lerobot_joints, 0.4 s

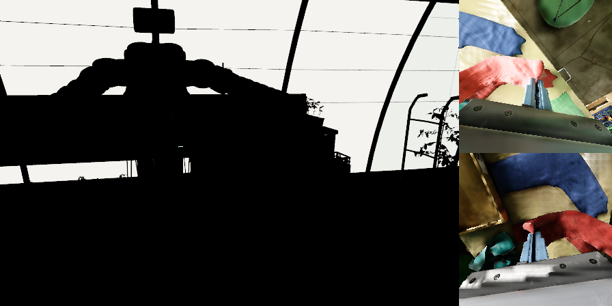R joints 71 21 -80 94 72 -94 -19, 770 64 955, 0 -1 -100, -100 0 0, 3. L joints 62 54 -76 132 71 -94 112, 546 183 957, -1 0 -100, -58 81 0, 4. Torso joints 754. Base. Camera 1862 -8 1282, -95 22 -23, 22 98 1
{"right_j1.pos": 71.4, "right_j2.pos": 20.5, "right_j3.pos": -79.9, "right_j4.pos": 93.9, "right_j5.pos": 72.2, "right_j6.pos": -94.5, "right_j7.pos": -19.0, "right_grip.pos": 3, "left_j1.pos": 61.6, "left_j2.pos": 53.5, "left_j3.pos": -75.9, "left_j4.pos": 132.5, "left_j5.pos": 71.3, "left_j6.pos": -94.5, "left_j7.pos": 111.9, "left_grip.pos": 4, "t1.pos": 754.0, "forward.pos": 0.0, "left.pos": 0.0, "turn_left.pos": 0.0}

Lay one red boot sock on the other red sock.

{"right_j1.pos": 70.4, "right_j2.pos": 18.5, "right_j3.pos": -80.8, "right_j4.pos": 90.7, "right_j5.pos": 70.8, "right_j6.pos": -92.8, "right_j7.pos": -19.9, "right_grip.pos": 0, "left_j1.pos": 60.5, "left_j2.pos": 55.3, "left_j3.pos": -77.6, "left_j4.pos": 130.9, "left_j5.pos": 69.2, "left_j6.pos": -91.7, "left_j7.pos": 109.3, "left_grip.pos": 6, "t1.pos": 754.2, "forward.pos": 0.0, "left.pos": 0.0, "turn_left.pos": 0.0}
